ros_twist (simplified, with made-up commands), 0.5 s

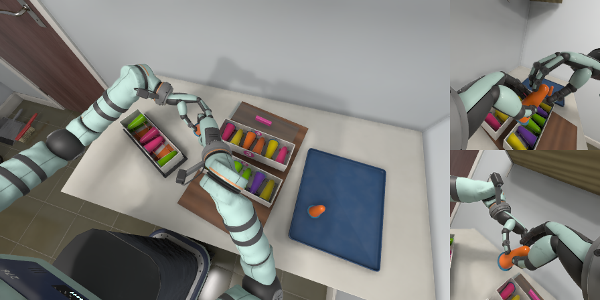R 534 -95 293, 32 51 -80, 79 32 52, 29, tips 13 19 104, 19 60 105, 3 63 105. L 554 -77 270, -50 -67 -55, -80 61 -2, 22, tips 13 -22 104, 18 -55 105, 4 -56 105. Base. Camera 317 -292 760, 36 22 -91, 43 -90 -5

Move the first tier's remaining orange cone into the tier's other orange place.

right_twist: {linear: {x: -0.023, y: -0.042, z: 0.041}, angular: {x: -0.01, y: 0.02, z: -0.02}}
right_gripper: {position: 0.038}
right_thumb: {thumb_x: 0.000, thumb_y: -0.002, thumb_z: 0.000}
right_index: {index_x: -0.002, index_y: 0.000, index_z: 0.000}
right_middle: {middle_x: 0.000, middle_y: 0.000, middle_z: 0.000}
left_twist: {linear: {x: -0.007, y: 0.024, z: -0.019}, angular: {x: 0.02, y: -0.13, z: -0.13}}
left_gripper: {position: 0.007}
left_thumb: {thumb_x: 0.000, thumb_y: 0.000, thumb_z: 0.000}
left_index: {index_x: 0.000, index_y: 0.000, index_z: 0.000}
left_middle: {middle_x: 0.000, middle_y: 0.000, middle_z: 0.000}
cmd_vel: {linear: {x: 0.000, y: 0.000}, angular: {z: 0.000}}
